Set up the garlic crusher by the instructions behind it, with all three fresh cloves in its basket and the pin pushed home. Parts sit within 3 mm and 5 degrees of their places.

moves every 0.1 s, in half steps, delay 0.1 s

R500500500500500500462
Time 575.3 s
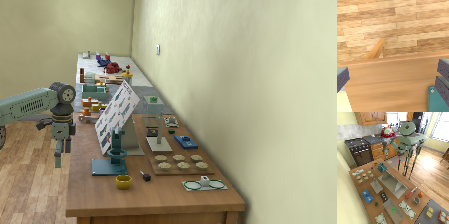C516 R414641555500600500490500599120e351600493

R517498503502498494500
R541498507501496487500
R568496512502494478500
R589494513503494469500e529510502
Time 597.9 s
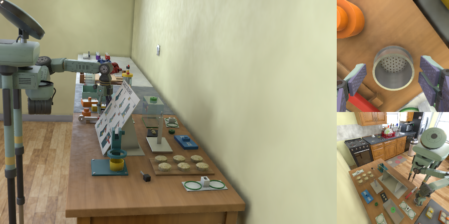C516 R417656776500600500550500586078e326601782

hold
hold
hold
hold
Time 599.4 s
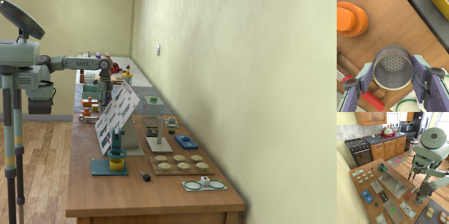C516 R416648775500600500552500586057e327599781

R489426436494548495500
R484440416491562492500
R487450400491568492500e511518512
R489458394491568495500
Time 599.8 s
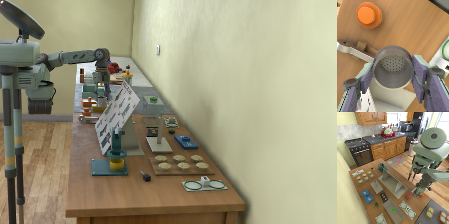C516 R414633761505600495579499561057e325597780

R498468391491568498500
R504476386493566499500
R510482388494560500500
R512488390496558502500e591492503
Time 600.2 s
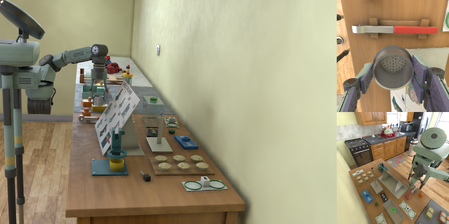C516 R414627737502599489598500517057e334598783

R513492388497556500500
R516494385497556500500
R518496385498554499500
R520498389500552500500
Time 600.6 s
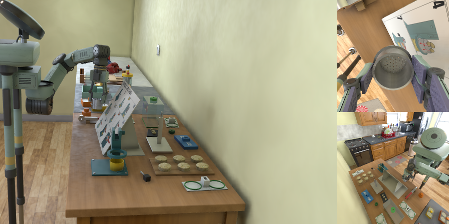C516 R417625714497599488597500476057e354594782

R520500389500552500500e614480460
R520500386500554500500e634500453
R520498389498552499500e636514444
R520498389498552499500e624504430
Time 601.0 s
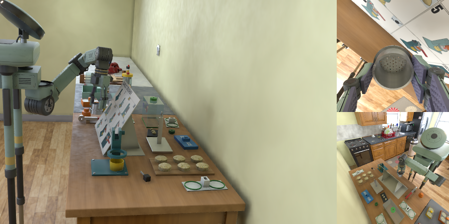C516 R421625691492599491581501441057e379590773

R520500389498552499500e608492418
R520500386498552499500e596488408
R520500389498552499500e588492401
R520498389500552497500e579494397
